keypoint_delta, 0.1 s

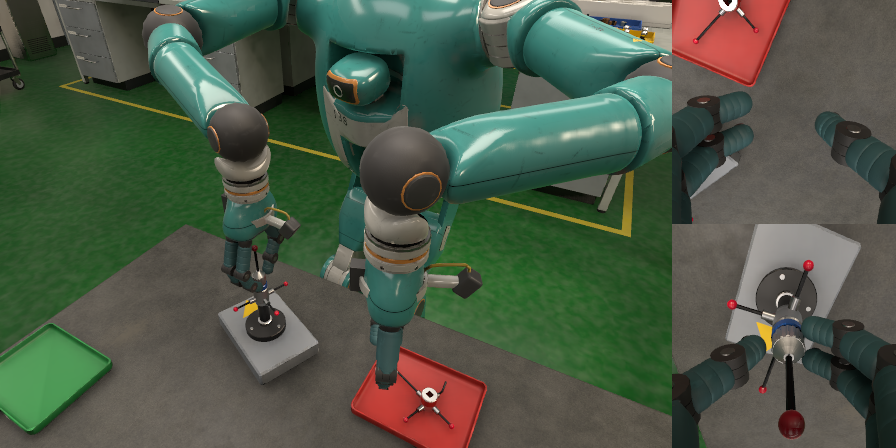R -122 461 503, 0 100 0, -51 0 -86, 22, tips 0 -20 145, 12 19 147, -12 19 147. L 53 409 311, 0 100 -1, -13 -1 -99, 39, tips 0 29 146, 12 -28 147, -12 -27 146. Base. Camera 613, 0 59 81, 100 1 0

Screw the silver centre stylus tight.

R499500500480500510520500490t500500500i500500500m500499500 L500500500499500496500500505t500500500i500500500m500500500 B500500500
